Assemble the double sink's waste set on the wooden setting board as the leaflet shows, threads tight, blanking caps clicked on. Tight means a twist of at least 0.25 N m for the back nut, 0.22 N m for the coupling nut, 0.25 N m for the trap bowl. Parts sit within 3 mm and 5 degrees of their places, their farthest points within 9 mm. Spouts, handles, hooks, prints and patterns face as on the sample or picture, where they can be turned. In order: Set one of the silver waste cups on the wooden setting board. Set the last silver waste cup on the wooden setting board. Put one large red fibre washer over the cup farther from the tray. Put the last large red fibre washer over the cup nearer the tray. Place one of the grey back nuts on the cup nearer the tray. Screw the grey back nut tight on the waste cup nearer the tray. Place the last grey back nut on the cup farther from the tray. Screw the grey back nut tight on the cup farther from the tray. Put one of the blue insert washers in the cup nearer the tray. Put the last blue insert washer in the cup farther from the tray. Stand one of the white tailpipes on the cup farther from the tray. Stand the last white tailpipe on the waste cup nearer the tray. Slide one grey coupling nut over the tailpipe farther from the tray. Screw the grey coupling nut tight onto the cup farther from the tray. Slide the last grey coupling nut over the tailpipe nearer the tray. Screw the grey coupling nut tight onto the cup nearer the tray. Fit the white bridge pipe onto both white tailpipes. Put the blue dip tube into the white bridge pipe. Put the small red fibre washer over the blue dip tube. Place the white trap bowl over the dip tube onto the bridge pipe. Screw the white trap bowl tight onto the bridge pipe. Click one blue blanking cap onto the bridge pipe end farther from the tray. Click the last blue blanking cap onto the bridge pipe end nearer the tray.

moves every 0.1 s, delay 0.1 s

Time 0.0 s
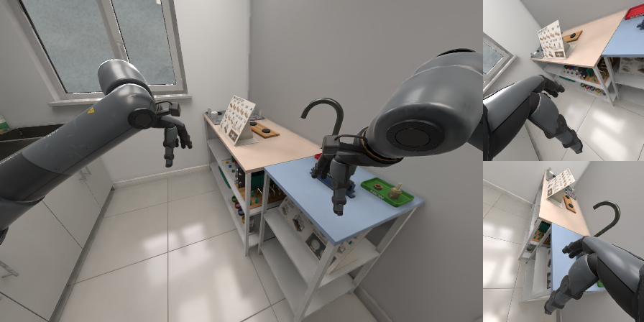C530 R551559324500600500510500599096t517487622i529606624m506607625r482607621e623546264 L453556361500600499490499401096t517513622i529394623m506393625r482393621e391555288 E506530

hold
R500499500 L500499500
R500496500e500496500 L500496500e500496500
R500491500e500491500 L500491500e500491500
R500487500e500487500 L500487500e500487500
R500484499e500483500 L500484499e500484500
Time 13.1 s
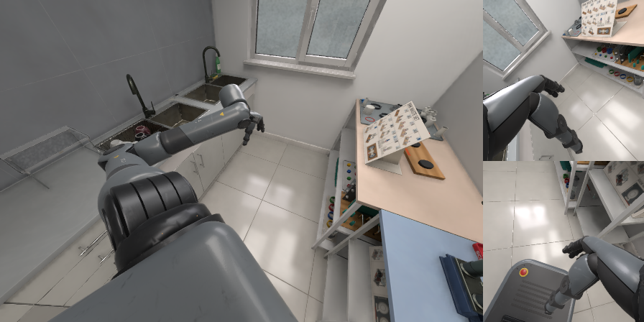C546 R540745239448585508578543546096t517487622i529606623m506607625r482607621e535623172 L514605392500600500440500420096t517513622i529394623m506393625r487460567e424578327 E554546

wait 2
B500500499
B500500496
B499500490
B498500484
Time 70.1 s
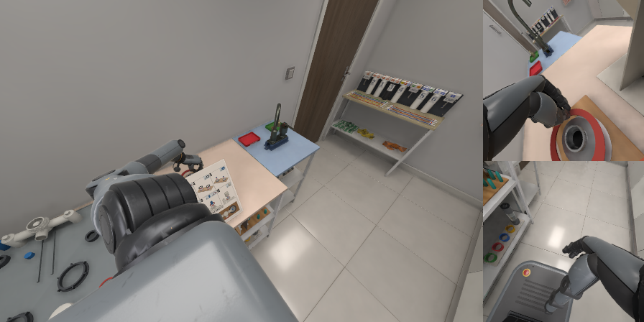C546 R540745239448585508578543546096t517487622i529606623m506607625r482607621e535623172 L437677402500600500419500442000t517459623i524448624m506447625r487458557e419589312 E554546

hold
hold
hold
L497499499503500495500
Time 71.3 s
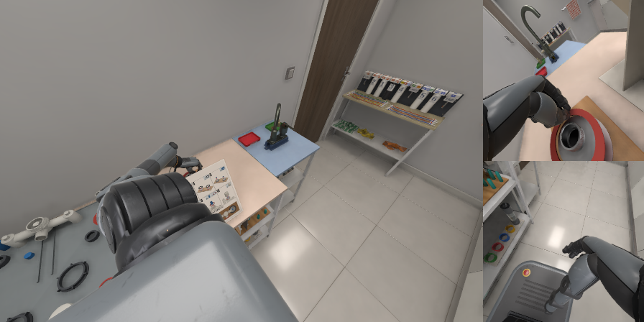C546 R540745239448585508578543546096t517487622i529606623m506607625r482607621e535623172 L436681402512599507419514443000t517459623i524448624m506447625r487458557e422594311 E554546

L501502501
L501501501
hold
hold
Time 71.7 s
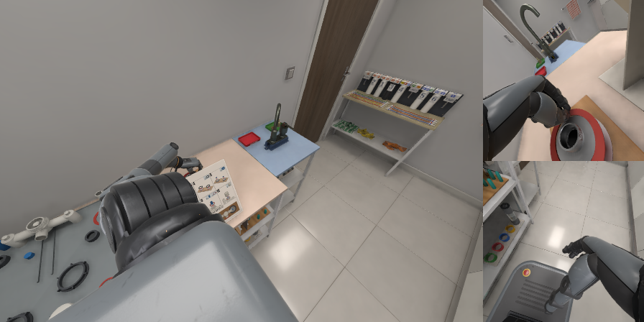C546 R540745239448585508578543546096t517487622i529606623m506607625r482607621e535623172 L437682402512599507419514443000t517459623i524448624m506447625r487458557e423595312 E554546

hold
Lt501490497i500502499m500506497
Lt501496499i500499500m500502498r500501504
Lt500502500i500496501m500498499r500503507
Lt500504501i500495501m500496500r500503507
Lt500505501m500496500r500500506
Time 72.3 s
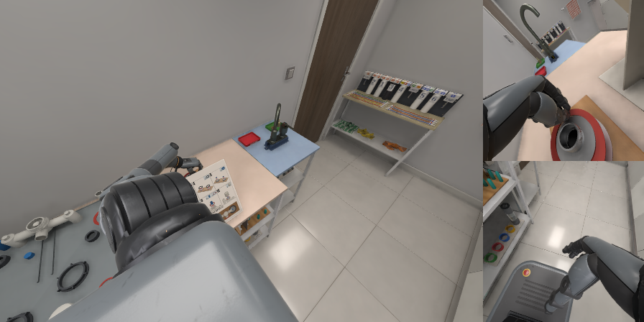C546 R540745239448585508578543546096t517487622i529606623m506607625r482607621e535623172 L437682402512599507419514443000t517460623i524446624m506446624r487460562e423595312 E554546

Lr500499504
Lt500501500
hold
L500495499
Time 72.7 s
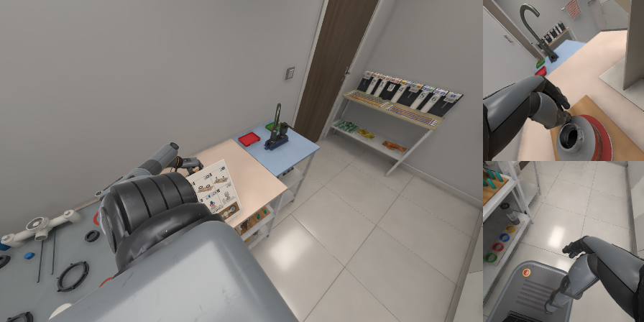C546 R540745239448585508578543546096t517487622i529606623m506607625r482607621e535623172 L437682402512599507419514443005t516464624i524443625m506442624r487460566e423595312 E554546

L500488499m500501500
L500484499
L500485499
L500489500
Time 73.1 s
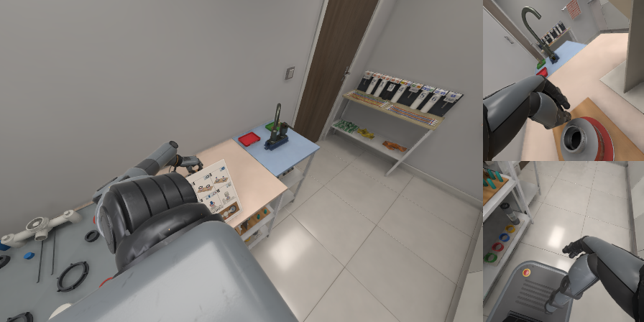C546 R540745239448585508578543546096t517487622i529606623m506607625r482607621e535623172 L437677402512599507419514443004t517463624i524443625m506443624r487460567e420592309 E554546

hold
L500499501
L500500500
hold
